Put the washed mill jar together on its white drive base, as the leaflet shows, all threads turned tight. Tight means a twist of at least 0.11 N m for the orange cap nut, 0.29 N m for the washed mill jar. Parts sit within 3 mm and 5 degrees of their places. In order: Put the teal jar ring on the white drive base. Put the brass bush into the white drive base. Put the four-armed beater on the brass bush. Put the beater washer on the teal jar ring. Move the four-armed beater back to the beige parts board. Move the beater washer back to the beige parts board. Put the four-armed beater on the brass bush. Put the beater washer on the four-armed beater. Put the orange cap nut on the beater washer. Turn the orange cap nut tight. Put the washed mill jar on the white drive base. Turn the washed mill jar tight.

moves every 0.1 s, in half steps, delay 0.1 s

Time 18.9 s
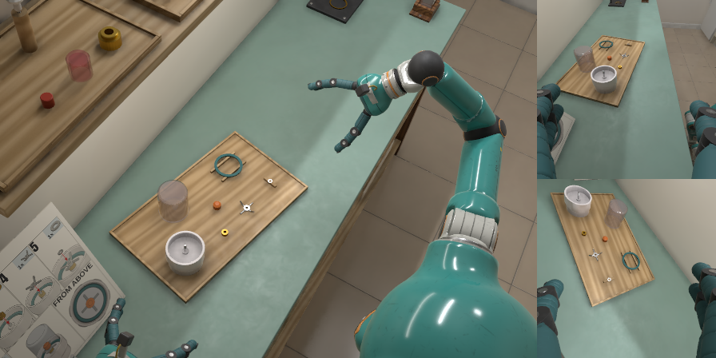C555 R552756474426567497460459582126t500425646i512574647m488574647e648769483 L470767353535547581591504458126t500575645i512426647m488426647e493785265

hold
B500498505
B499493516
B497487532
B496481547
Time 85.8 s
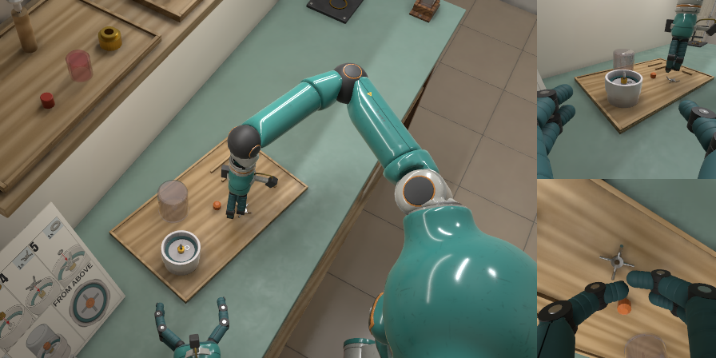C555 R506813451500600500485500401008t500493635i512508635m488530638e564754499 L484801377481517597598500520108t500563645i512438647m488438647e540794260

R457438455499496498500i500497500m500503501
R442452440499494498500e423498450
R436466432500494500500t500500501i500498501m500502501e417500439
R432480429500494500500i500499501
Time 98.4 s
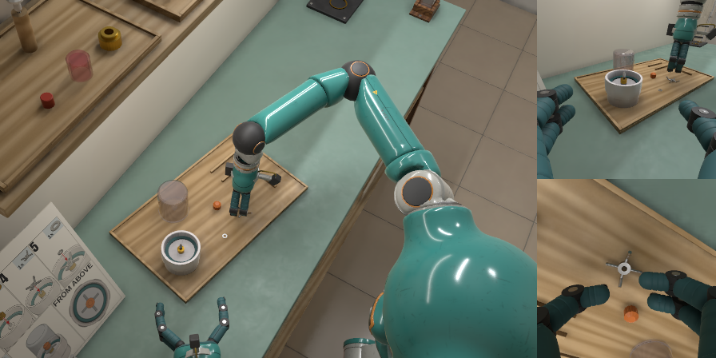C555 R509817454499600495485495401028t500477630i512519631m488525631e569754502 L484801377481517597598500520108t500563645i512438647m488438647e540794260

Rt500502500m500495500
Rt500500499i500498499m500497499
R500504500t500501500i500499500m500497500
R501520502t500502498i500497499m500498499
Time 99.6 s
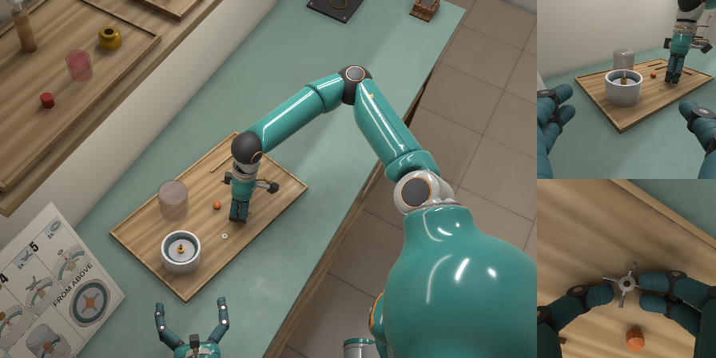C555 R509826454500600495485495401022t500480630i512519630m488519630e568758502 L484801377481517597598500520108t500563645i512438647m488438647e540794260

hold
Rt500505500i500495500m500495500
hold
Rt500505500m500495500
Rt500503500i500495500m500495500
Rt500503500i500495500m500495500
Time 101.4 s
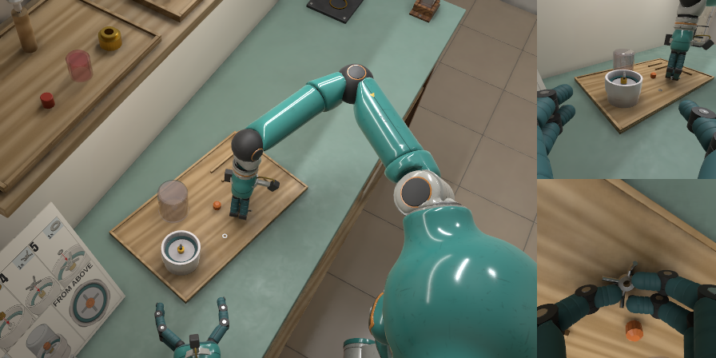C555 R508823454499600495485495401005t500487629i512513631m488506629e569757502 L484801377481517597598500520108t500563645i512438647m488438647e540794260

R500500500
hold
R497488499500498500500t500504498e497486499
R495464494498498501500e495482496
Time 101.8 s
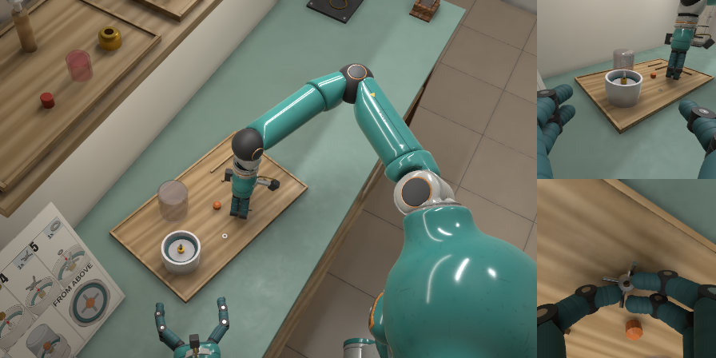C555 R509823454499600495485495401005t500487629i512513631m488506629e569756502 L484801377481517597598500520108t500563645i512438647m488438647e540794260

R485442483498496501500
R471432470498494501500
R455434456497492499500t500504498 L500502500
R445446445497492499500i500493497
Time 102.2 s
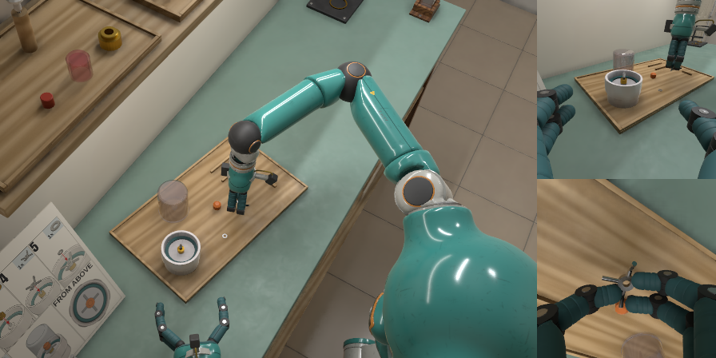C555 R505812450499600494488494401005t500487630i512513631m488506629e565754500 L485801377481517597598500520108t500563645i512438647m488438647e540794260

R439460437496490502500
R434470433496488502500
R432482433496490502500i500494497m500501501
R431490432498490501500t500503499
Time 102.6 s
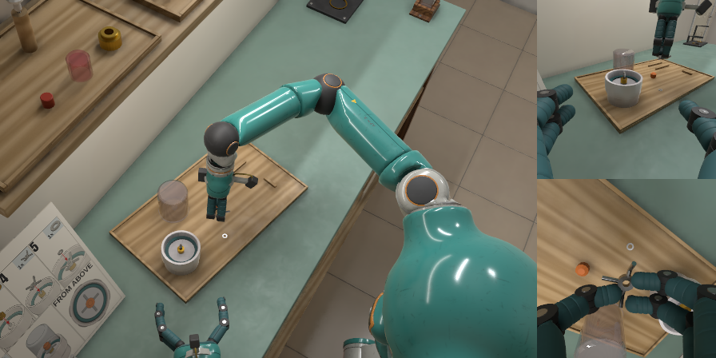C555 R493803437499600492495492400005t500487630i512512631m488506629e550757490 L484801377481517597598500520108t500563645i512438647m488438647e540794260

R431498432498492501500
R434506433498494501500e442504431
R446518447498496501500
R465528466
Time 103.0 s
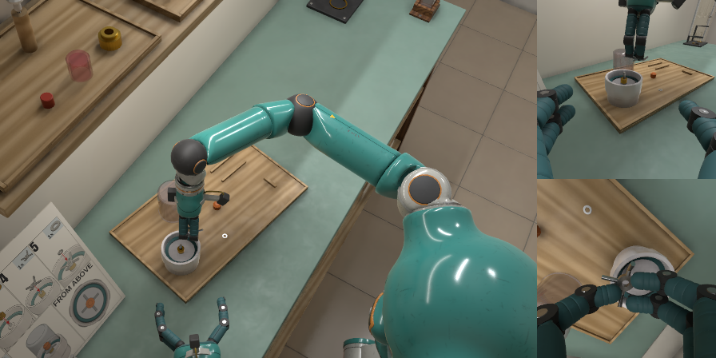C555 R478802423500600490501490400005t500487630i512512631m488507630e535759475 L484801377481517597598500520108t500563645i512438647m488438647e540794260

R483526484499498503500t500503498m500501500
Ri500495497
hold
R500500500
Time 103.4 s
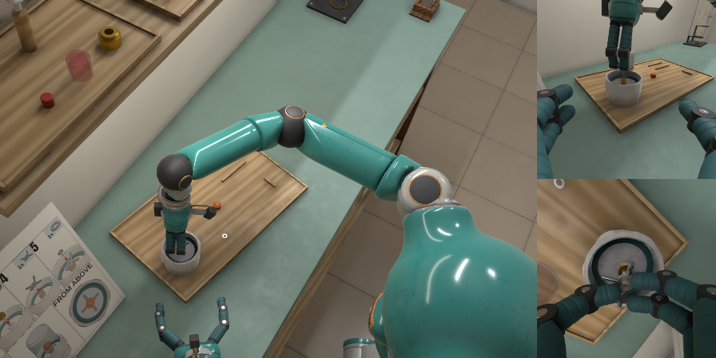C555 R473806418499599490503490401006t500486631i512512631m488507630e532761470 L484801377481517597598500520108t500563645i512438647m488438647e540794260

hold
R500502500
R501506497
R501506497
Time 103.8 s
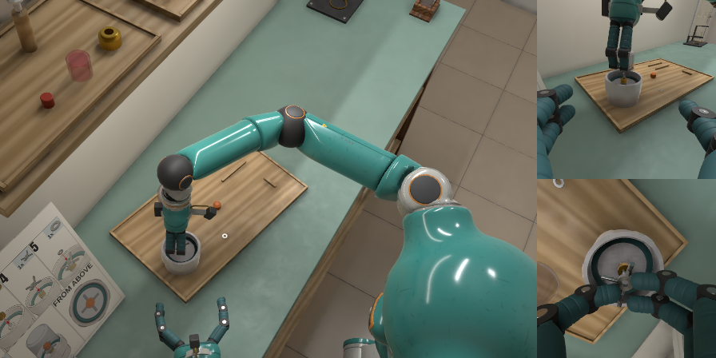C555 R473806418499599490503490401006t500486631i512512631m488507630e532761470 L484801377481517597598500520108t500563645i512438647m488438647e540794260

R501504497
Rt500504498
hold
hold
R500504500
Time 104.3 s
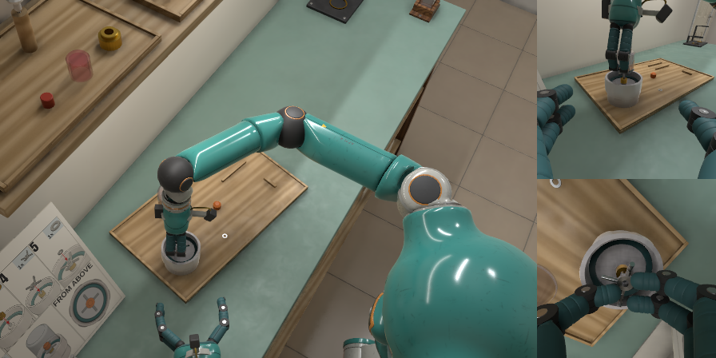C555 R473807417499599490503490401006t500486631i512512631m488507630e532761470 L484801377481517597598500520108t500563645i512438647m488438647e540794260

R500506500
R500508500
R500508500
R500508500
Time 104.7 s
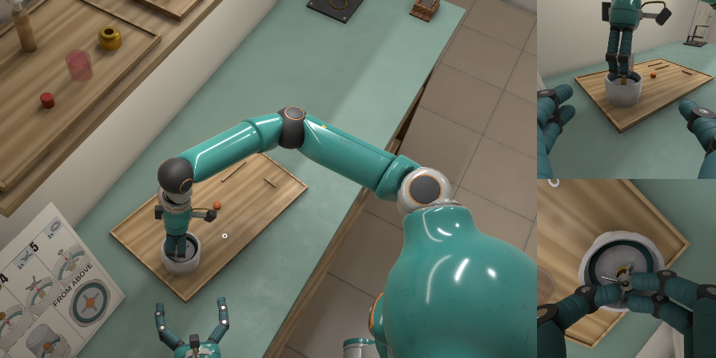C555 R473808417499599490503490401006t500486631i512512631m488507630e532762470 L484801377481517597598500520108t500563645i512438647m488438647e540794260

R500508500
R500508500
R500508500
hold
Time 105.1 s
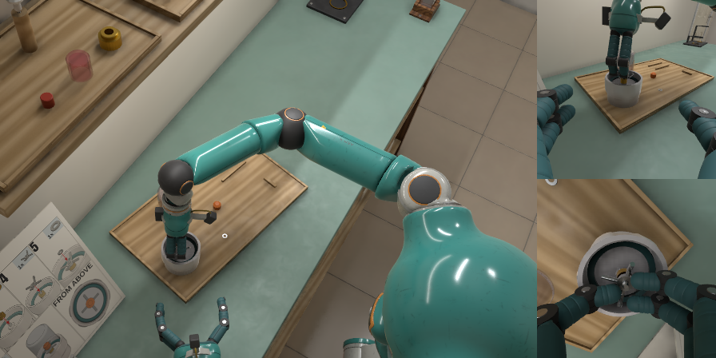C555 R473810417499599490503490401006t500486631i512512631m488507630e532763470 L484801377481517597598500520108t500563645i512438647m488438647e540794260

hold
Rm500499500
Rt500504497
Rt500503498i500496498
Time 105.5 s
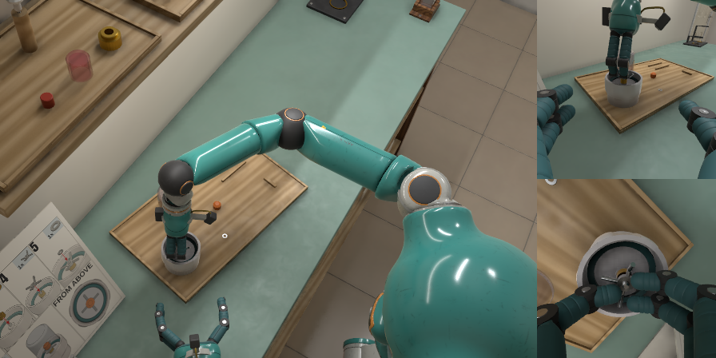C555 R473810417499599490503490401006t500487630i512512631m488507630e532763470 L485801377481517597598500520108t500563645i512438647m488438647e540794260

Rt500501500i500498500
Rt500499500i500501500m500502500
Rt500497501i500502500m500503500
Rt500496500i500504499m500505500
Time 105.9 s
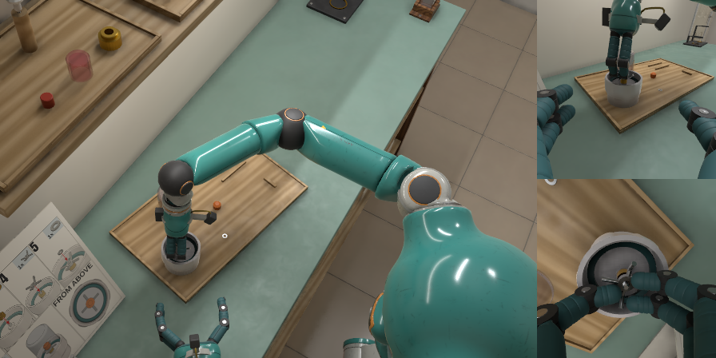C555 R473810417499599490503490401006t500486630i512513631m488507630e532763470 L485801377481517597598500520108t500563645i512438647m488438647e540794260

Rt500495500i500505500m500505500
Rt500497500i500502500m500506501
Rt500499500
hold
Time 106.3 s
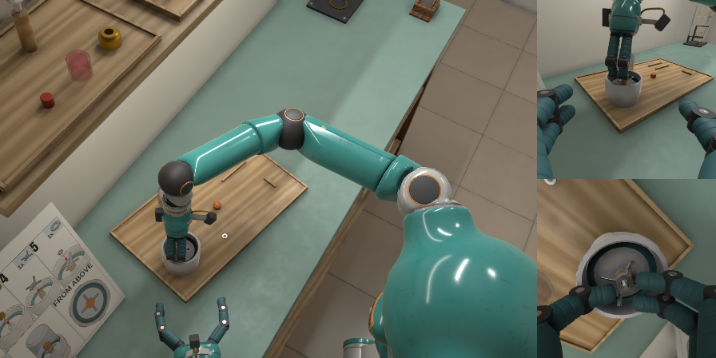C555 R473810417499599490503490401016t500482630i512516631m488514630e532763470 L484801377481517597598500520108t500563645i512438647m488438647e540794260

Rt500501499m500502500
Rm500501500
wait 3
R505476504501500502500t500502500i500499500m500499500
R512456510501500506500t500503499i500497499m500498499
R532466524502498521500t500501500i500499500m500499500
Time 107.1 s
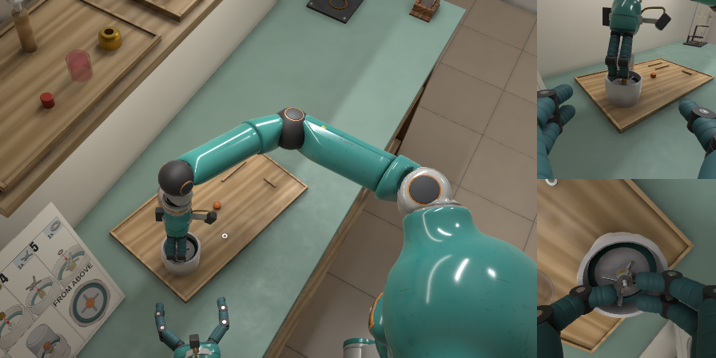C555 R474809418498599490503490401015t500483629i512516631m488515630e532762471 L484801377481517597598500520108t500563645i512438647m488438647e540794260

R552492536505498536500
R567510544507496539500
R574524548508494525500e581484575
R574538548509492504500e566490554
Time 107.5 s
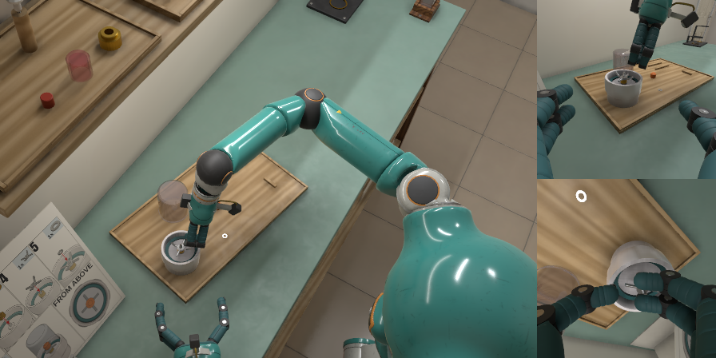C555 R483806425477597492507494400013t500484629i512515631m488515630e545760486 L485801377481517597598500520108t500563645i512438647m488438647e540794260

R562556542507492474500e530504523
R545568531504492455500
R523564518502496461500
R510550506502498477500
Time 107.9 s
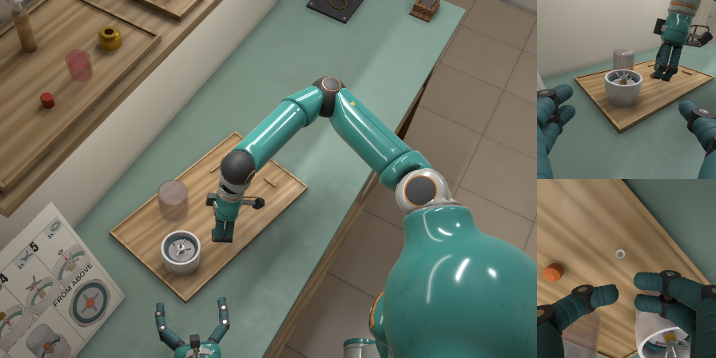C555 R496817434489599496512498401013t500484629i512515631m488515630e552760492 L485801377481517597598500520108t500563645i512438647m488438647e540794260

R504526503502498490500
hold
R500500500
hold
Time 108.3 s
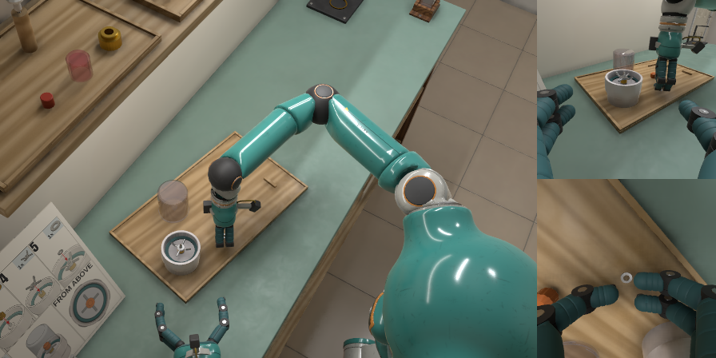C555 R498823435500600497513497401013t500484629i512515631m488515630e550764491 L484801377481517597598500520108t500563645i512438647m488438647e540794260

R500502500
R499510498
R499518498499500498500
R499516498
R500512500
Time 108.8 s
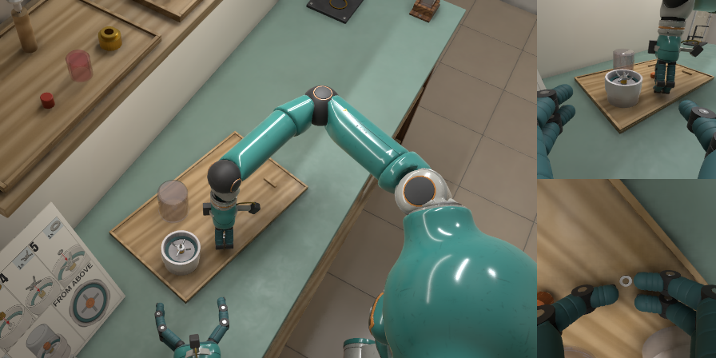C555 R498826435501600497513497401013t500484629i512515631m488515630e550765490 L484801377481517597598500520108t500563645i512438647m488438647e540794260

hold
hold
Rt500500501i500498500m500499500
Rt500504501i500495500m500495500
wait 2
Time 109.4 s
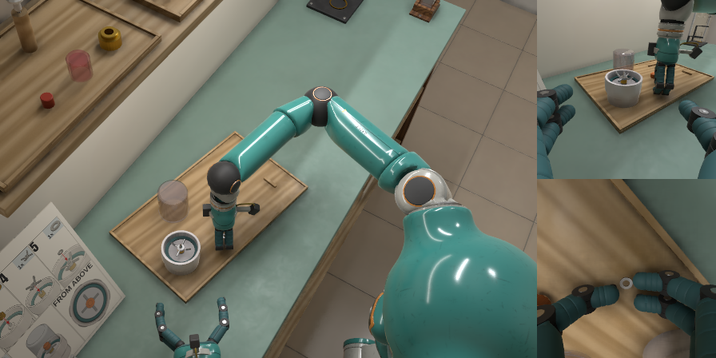C555 R498826435501600497513497401011t500485629i512513631m488513630e550765490 L484801377481517597598500520108t500563645i512438647m488438647e540794260

Rt500500499i500499499m500499499
Rt500500499i500498499
Rt500501500m500499500
Rt500501500
